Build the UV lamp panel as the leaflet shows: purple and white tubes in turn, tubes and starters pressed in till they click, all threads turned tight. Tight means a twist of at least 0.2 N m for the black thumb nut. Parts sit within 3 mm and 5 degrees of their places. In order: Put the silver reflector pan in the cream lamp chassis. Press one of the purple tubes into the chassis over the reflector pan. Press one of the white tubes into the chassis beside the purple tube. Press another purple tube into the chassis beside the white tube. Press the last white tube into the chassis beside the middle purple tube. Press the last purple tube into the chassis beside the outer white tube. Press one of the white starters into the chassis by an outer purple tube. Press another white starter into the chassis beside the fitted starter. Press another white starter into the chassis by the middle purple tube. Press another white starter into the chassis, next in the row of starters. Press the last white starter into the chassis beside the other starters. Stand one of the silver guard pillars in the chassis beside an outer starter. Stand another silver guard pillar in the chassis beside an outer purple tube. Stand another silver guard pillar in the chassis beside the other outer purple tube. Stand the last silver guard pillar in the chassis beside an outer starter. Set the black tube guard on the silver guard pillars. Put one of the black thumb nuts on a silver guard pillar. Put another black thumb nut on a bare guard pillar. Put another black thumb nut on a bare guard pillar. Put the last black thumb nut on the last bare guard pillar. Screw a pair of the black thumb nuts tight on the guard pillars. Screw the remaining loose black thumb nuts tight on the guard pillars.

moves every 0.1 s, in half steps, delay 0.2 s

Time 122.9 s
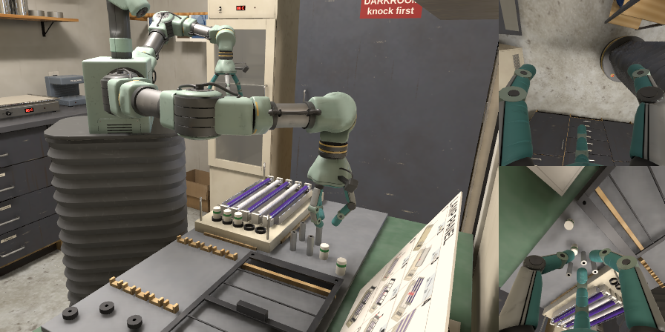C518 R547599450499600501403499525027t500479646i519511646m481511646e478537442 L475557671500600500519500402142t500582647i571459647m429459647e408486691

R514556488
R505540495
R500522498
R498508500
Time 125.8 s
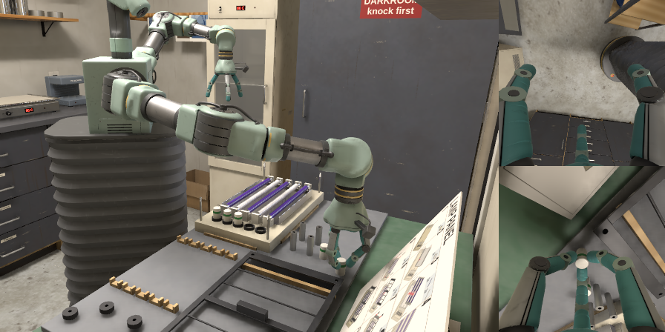C518 R552618445500600500403500525018t500482647i515508646m485508647e483546447 L475557671500600500519500402142t500582647i571459647m429459647e408486691

Rt500518491i480489487m522488486
R497490503
R497478503
R495456503m520487486
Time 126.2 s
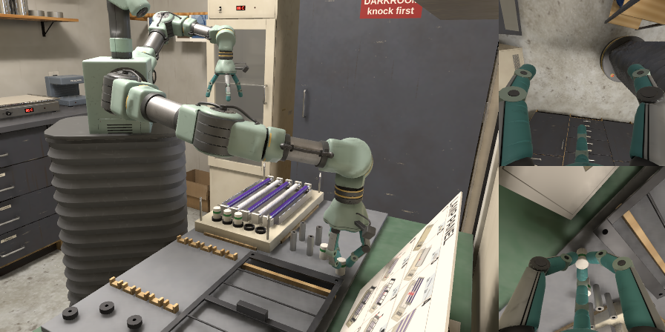C518 R552618445500600500403500525015t500485646i514508645m487508646e482546447 L475557671500600500519500402142t500582647i571459647m429459647e408486691

R493432504
R481410513
R467392525
R446394538
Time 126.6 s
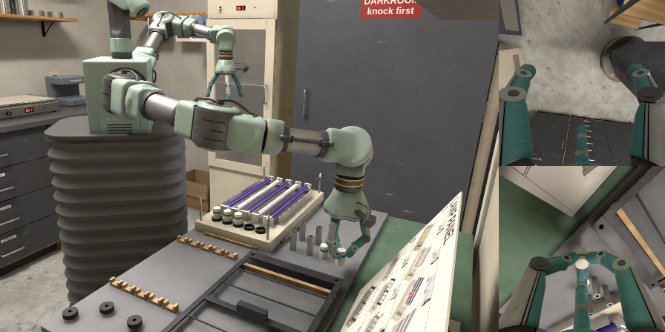C518 R551608446500600500403500525015t500485646i513508645m487508646e481541445 L475557671500600500519500402142t500582647i571459647m429459647e408486691

R430408551t500518490i479488486m522487485
R415434563t500520489i476486484m525485482
R403456574t500522487i474485481m527484479
R391474583t500523486i473484480m528483478
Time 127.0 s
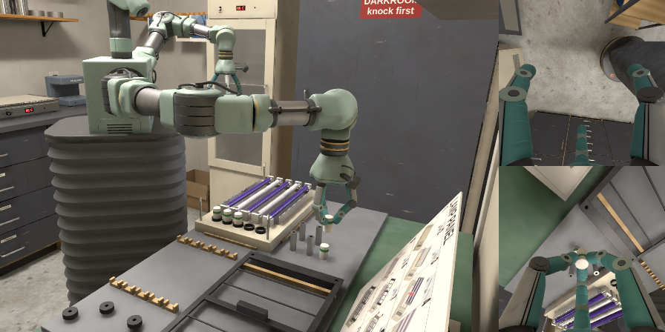C518 R539591455501600500403501525014t500485646i513508645m487508646e471533436 L475557671500600500519500402142t500582647i571459647m429459647e408486691

R382488589
R378502590
R380516590
R392532581e479508489
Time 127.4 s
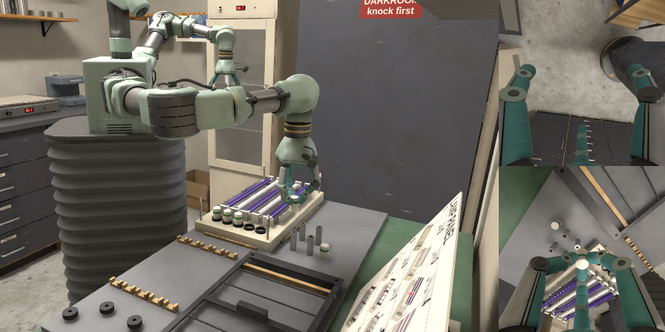C518 R521589469501600500403501525014t500485645i513508645m487508646e462534430 L475557671500600500519500402142t500582647i571459647m429459647e408486691

R408548570
R431560552
R451568535
R472562519
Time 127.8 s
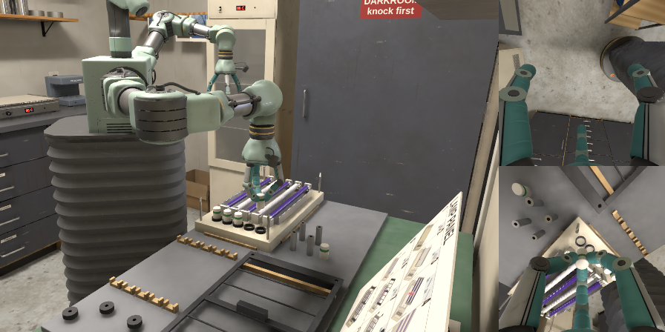C518 R504596481501600500403501525014t500485645i513508645m487508646e458535428 L475557671500600500519500402142t500582647i571459647m429459647e408486691

R484548510t500518491i479487486m522486485
R493530504t500516492i481488488m520488487
hold
hold
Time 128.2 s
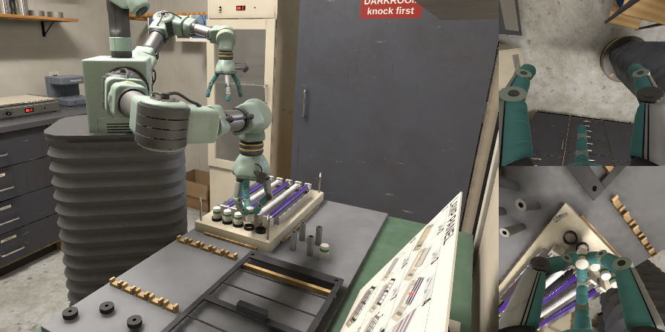C518 R501606484500600500403500525015t500485646i514508645m487508646e459539428 L475557671500600500519500402142t500582647i571459647m429459647e408486691

R498498500
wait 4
R498498500
hold
hold
R498500499505500497500
R495504497512500491500
R495508495518500489500
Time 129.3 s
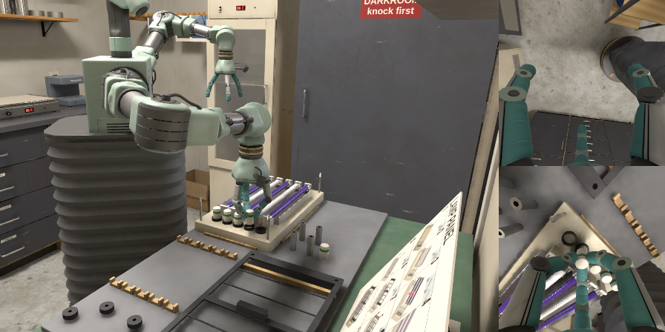C518 R501607484500600500403500525015t500485646i514508645m487508646e458539428 L475557671500600500519500402142t500582647i571459647m429459647e408486691

R495510495516500490500
R495508495511500493500
R495504495
hold
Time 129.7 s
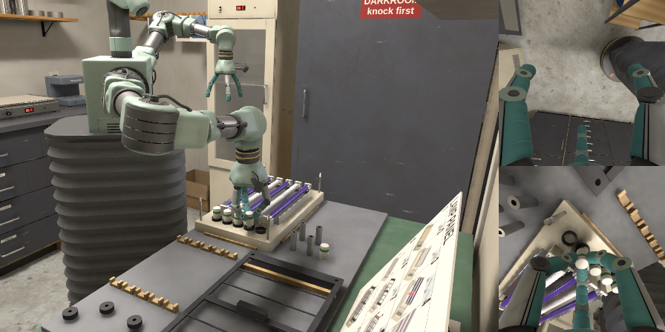C518 R500609484506599509403503525015t500485646i514508645m487508646e452539425 L475557671500600500519500402142t500582647i571459647m429459647e408486691

R497500497498500500500
R498500499495500503500
R499500502489500507500
R501500504485500508500t500518490i479488487m522487486
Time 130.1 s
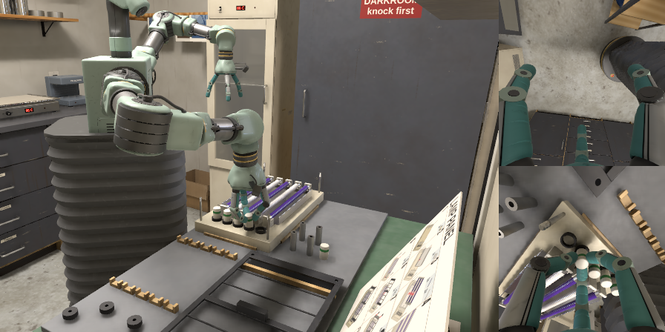C518 R500609483507599510403504525015t500485646i514508645m487508646e451539425 L475557671500600500519500402142t500582647i571459647m429459647e408486691

R501502506485500508500t500517491i481489488m520488487
R501504506489500507500
R501504504493500504500
R500506502
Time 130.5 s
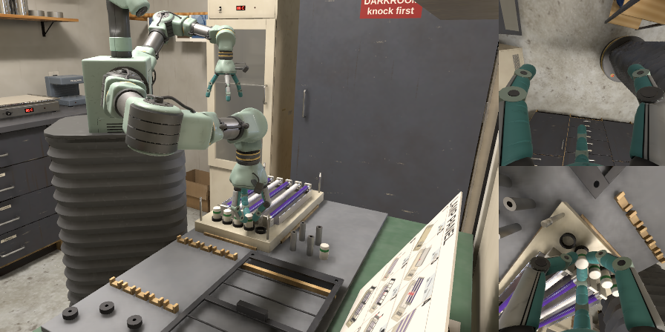C518 R501610484502600502403501525015t500485646i514508645m487508646e457540428 L475557671500600500519500402142t500582647i571459647m429459647e408486691

R498508500
R498512500t500518490i479488487m521487486
R498516500t500520488i476486484m524485483
R498518499t500522486i474485481m527484480
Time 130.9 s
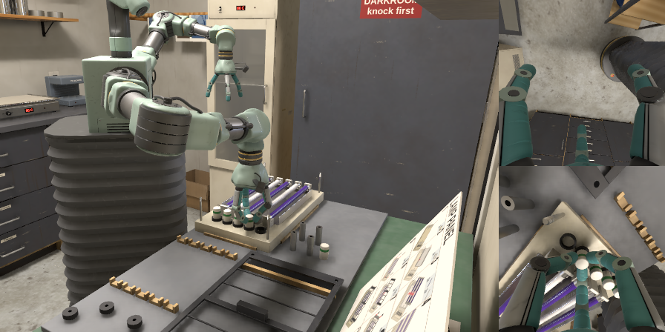C518 R501611484501600500403501525014t500485646i514508645m487508646e459540428 L475557671500600500518500402142t500582647i571459647m429459647e408486691

R498518499t500523486i473484480m528483479
R498514499m528483479
R498508499t500522487
R498504499
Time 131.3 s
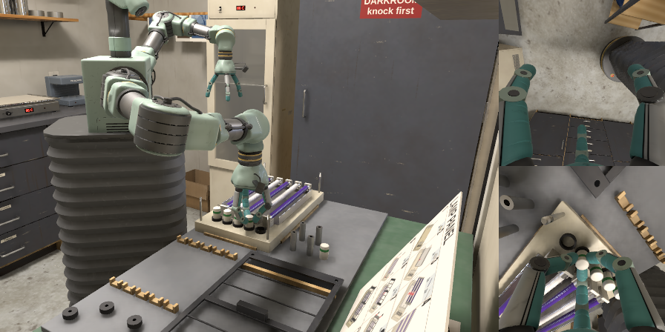C518 R501611484501600500403501525014t500485645i513508645m488508645e459540428 L475557671500600500519500402142t500582647i571459647m429459647e409486691

R498500499
R498498499
hold
hold
R498498499t500517491i479488486m522487485
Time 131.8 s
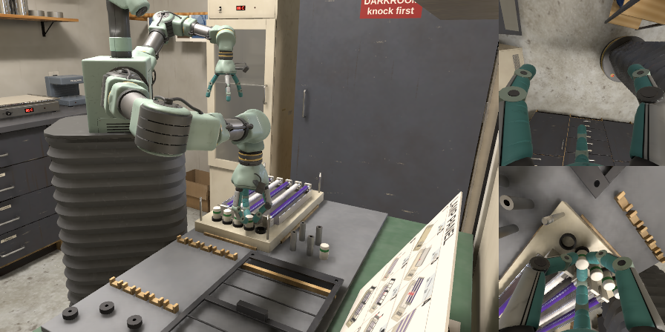C518 R501611484501600500403501525014t500485645i513508645m487508645e459540428 L475557671500600500519500402142t500582647i571459647m429459647e408486691

R498496499t500506497i492495496m508495496
Rt500499500i501500500m499500500
R498494500t500498500i502501500m498501500
R500482500t500498500i502501500m498501500
R503468497
R513444493
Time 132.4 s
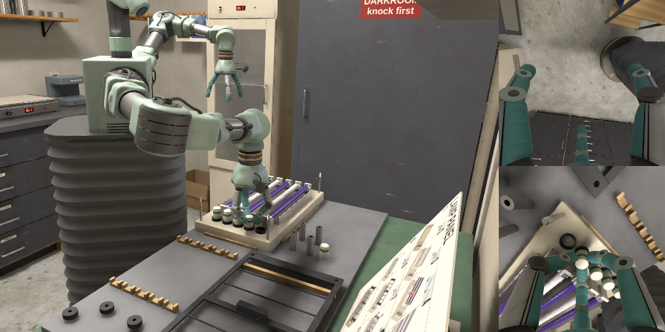C518 R501610484501600500403501525020t500482646i516509645m485509646e459540428 L475557671500600500519500402142t500582647i571459647m429459647e408486691

R527428485
R553424474t500498500i501501500m498501500
R579434460t500497501i502501501m497502501
R606454446e541478523 Le505500497
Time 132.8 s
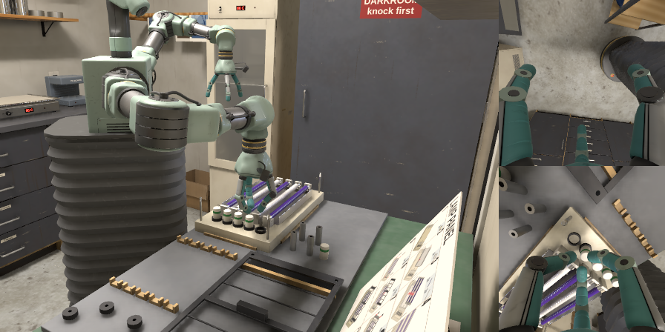C518 R505599482501600500403501525021t500482646i516509645m484509646e459537428 L475557671500600500519500402142t500582647i571459647m429459647e408486691

R623472438t500498501i502501501
R630494434
R626512435
R610538444m499500500
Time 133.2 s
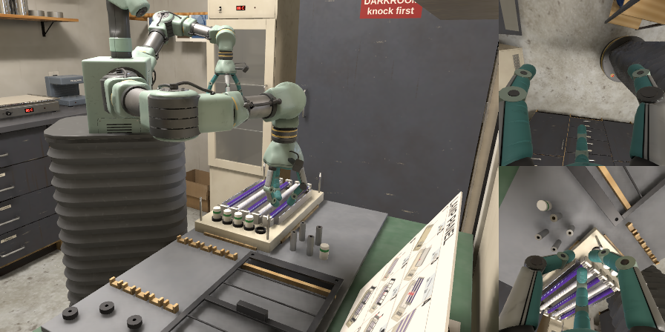C518 R526593472500600501403500525026t500479647i518510646m482511647e467534433 L475557671500600500519500402142t500582647i571459647m429459647e408486691

R591558452498500499500
R562572468
R538574480
R516564490
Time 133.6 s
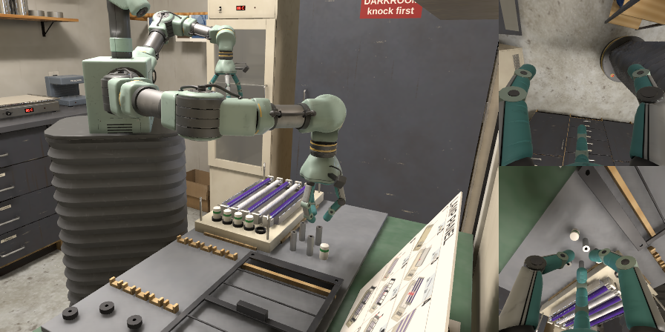C518 R544602463500600501403499525027t500479647i518511646m481511647e477537441 L475557671500600500519500402142t500582647i571459647m429459647e408486691

R505546497
R500524498
hold
hold
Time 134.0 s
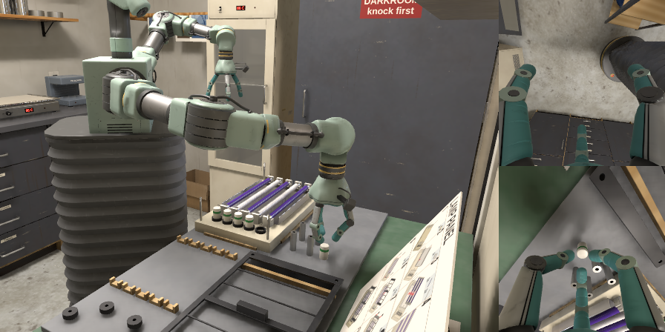C518 R546612461500600500403500525027t500479647i518511646m481511647e479541443 L475557671500600500519500402142t500582647i571459647m429459647e408486691

hold
R496510501
R496522499
R496530499
R498526500
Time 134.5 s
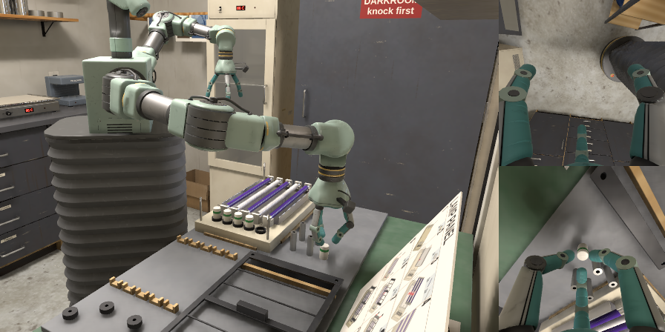C518 R546613461500600500403500525027t500479647i518511646m481511647e479542443 L475557671500600500519500402142t500582647i571459647m429459647e408486691

R498516500
R496506501500500500500
R496500501
hold
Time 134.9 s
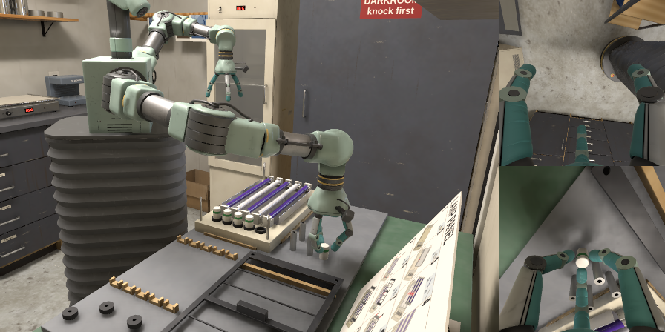C518 R546618461500600500403500525027t500479647i518511646m481511647e479544443 L475557671500600500519500402142t500582647i571459647m429459647e408486691

hold
Rt500504500i497498500m504498500
Rt500505500i496498500m505497500
Rt500505500m505497500
R498496500t500505500i496498500m505497500
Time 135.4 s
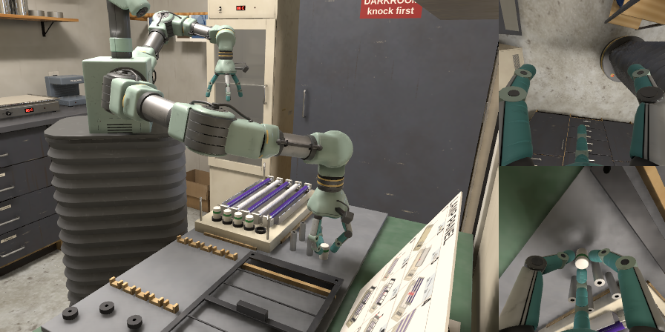C518 R546618461500600500403500525020t500482647i516509646m484509647e479544443 L475557671500600500519500402142t500582647i571459647m429459647e408486691

Rt500501500i496498500m501499499
Rt500509495i489494494m512493493
Rt500518490i478487485m523487484
Rt500525484i471483476m531483475
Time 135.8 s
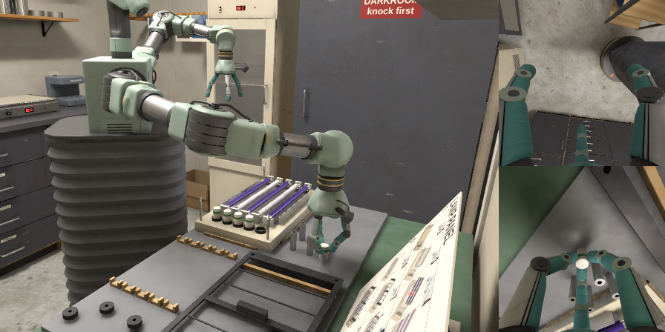C518 R546618461500600500403500525017t500484647i514508647m485508647e479544443 L475557671500600500519500402142t500582647i571459647m429459647e408486691

R498496500t500524486i472484478m531483477
R498486500
R498472500
R498448500
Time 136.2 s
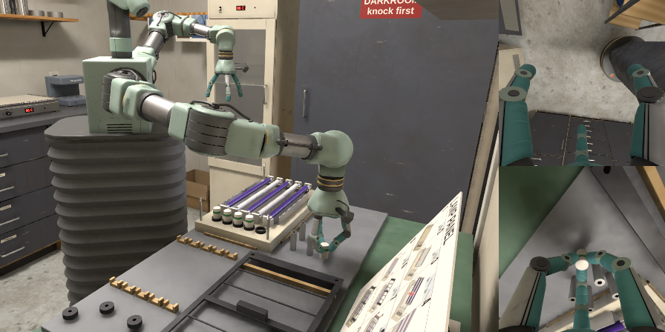C518 R546618461500600500403500525014t500485646i513508645m486508646e479544443 L475557671500600500519500402142t500582647i571459647m429459647e408486691

R496428501
R489406505
R478398510
R457408519
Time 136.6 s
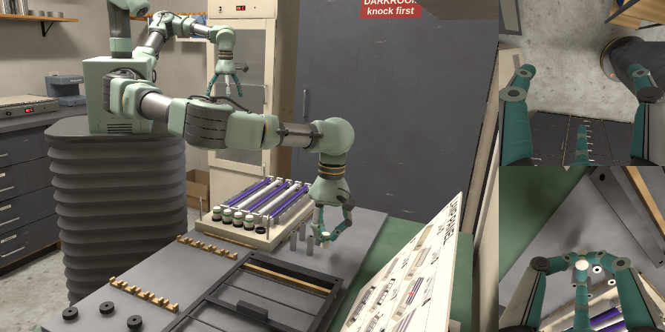C518 R546607461500600500403500525014t500485646i513508645m486508646e478539442 L475557671500600500519500402142t500582647i571459647m429459647e408486691

R439430530
R412456543
R393476552
R380492557
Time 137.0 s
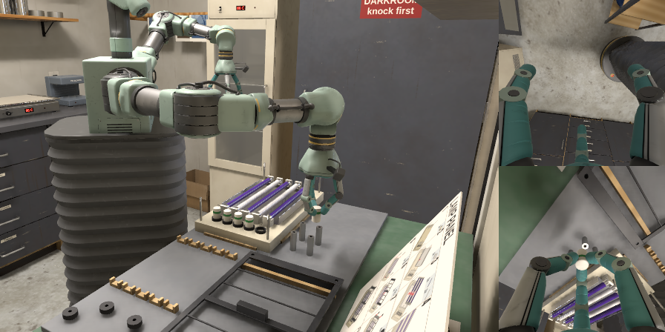C518 R537593466501600500403501525014t500485646i513508645m486508646e472534437 L475557671500600500519500402142t500582647i571459647m429459647e408486691

R380506557
R395524551
R416542542
R443556529
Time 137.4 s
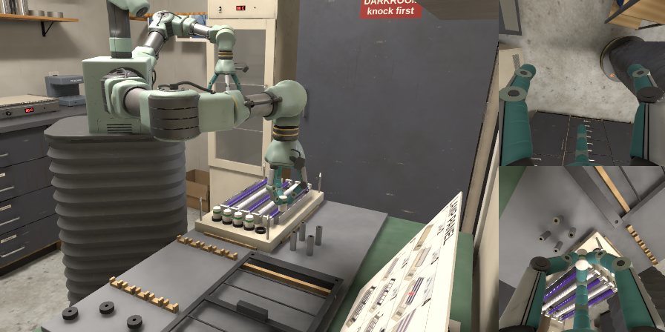C518 R516594476501600499403501525014t500485646i513508645m486508646e462535430 L475557671500600500519500402142t500582647i571459647m429459647e408486691

R465560517
R484552508
R491540504
hold
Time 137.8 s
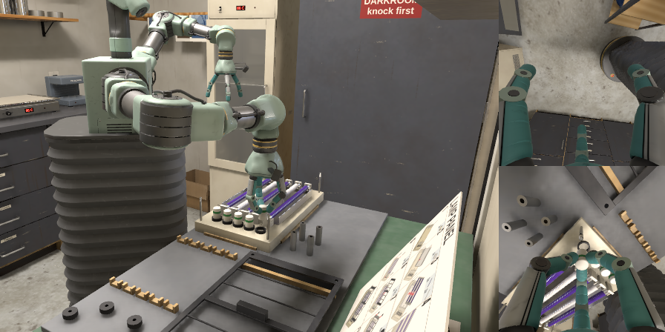C518 R509604480500600500403500525014t500485646i513508645m486508646e460538429 L475557671500600500519500402142t500582647i571459647m429459647e408486691

R496508501
hold
hold
hold
R498498499505500497500
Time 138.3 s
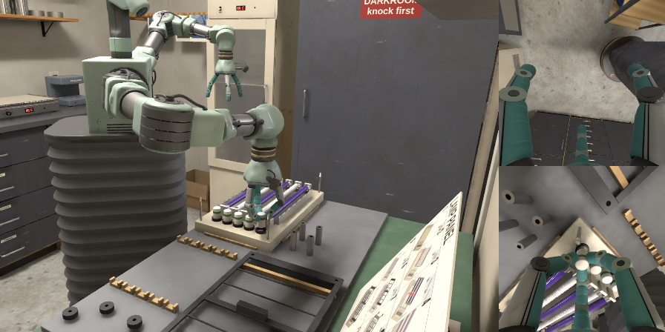C518 R508607480500600500403500525014t500485646i513508645m486508646e460539429 L475557671500600500519500402142t500582647i571459647m429459647e408486691

R497502495513500493500
R494506493516500490500
R494508493516500492500
R495508495511500493500
R495506495
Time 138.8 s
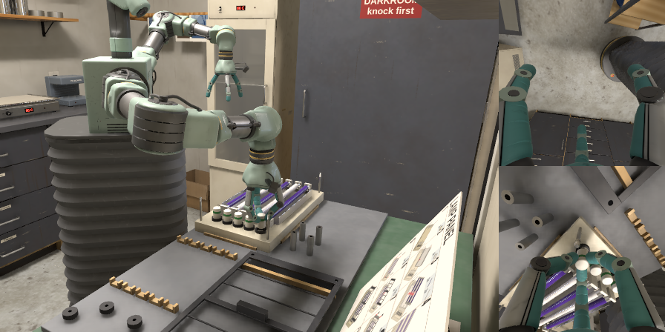C518 R508608479504600507403503525014t500485646i513508645m486508646e455539426 L475557671500600500519500402142t500582647i571459647m429459647e408486691

R495502497
R495500497499500502500
R498500499495500503500
R498500500489500507500
